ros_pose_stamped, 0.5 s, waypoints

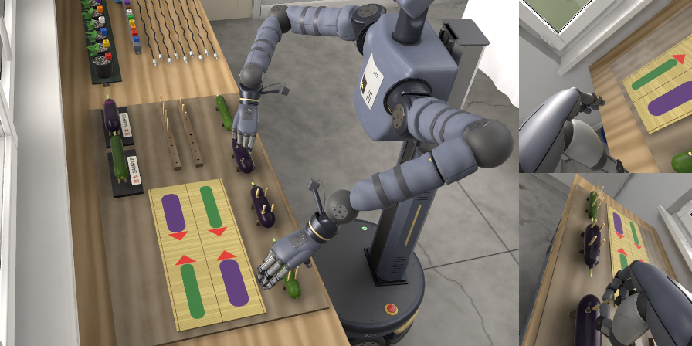R 444 -39 862, 1 3 -100, 23 97 3, 0, tips 18 36 106, 19 54 108, 6 44 70, -9 41 62, -21 40 56. L 430 511 973, 0 0 -100, -97 -22 0, 96, tips 15 12 123, 21 -106 124, 4 -106 125, -13 -107 122, -28 -104 102. Base. Camera 653 1295 2042, -13 -71 -69, -99 12 6
right_pose: {position: {x: 0.4445, y: -0.0393, z: 0.8621}, orientation: {x: 0.113, y: 0.993, z: 0.017, w: 0.001}}
right_gripper: {position: 0.0000}
right_thumb: {thumb_x: 0.0178, thumb_y: 0.0359, thumb_z: 0.1061}
right_index: {index_x: 0.0187, index_y: 0.0541, index_z: 0.1084}
right_middle: {middle_x: 0.0064, middle_y: 0.0435, middle_z: 0.0701}
right_ring: {ring_x: -0.0095, ring_y: 0.0410, ring_z: 0.0622}
right_little: {little_x: -0.0213, little_y: 0.0396, little_z: 0.0561}
left_pose: {position: {x: 0.4297, y: 0.5105, z: 0.9729}, orientation: {x: -0.782, y: 0.623, z: 0.001, w: 0.001}}
left_gripper: {position: 0.0960}
left_thumb: {thumb_x: 0.0150, thumb_y: 0.0120, thumb_z: 0.1231}
left_index: {index_x: 0.0211, index_y: -0.1057, index_z: 0.1242}
left_middle: {middle_x: 0.0040, middle_y: -0.1062, middle_z: 0.1253}
left_ring: {ring_x: -0.0125, ring_y: -0.1069, ring_z: 0.1215}
left_little: {little_x: -0.0282, little_y: -0.1044, little_z: 0.1022}
base: {forward: 0.0000, left: 0.0000, turn_left: 0.000}

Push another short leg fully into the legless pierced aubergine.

right_pose: {position: {x: 0.4441, y: -0.0386, z: 0.8454}, orientation: {x: 0.113, y: 0.992, z: 0.050, w: 0.009}}
right_thumb: {thumb_x: 0.0180, thumb_y: 0.0377, thumb_z: 0.1054}
right_index: {index_x: 0.0197, index_y: 0.0523, index_z: 0.1075}
right_middle: {middle_x: 0.0063, middle_y: 0.0435, middle_z: 0.0703}
right_ring: {ring_x: -0.0095, ring_y: 0.0406, ring_z: 0.0623}
right_little: {little_x: -0.0211, little_y: 0.0396, little_z: 0.0559}
left_pose: {position: {x: 0.4297, y: 0.5104, z: 0.9729}, orientation: {x: -0.782, y: 0.623, z: 0.001, w: 0.001}}
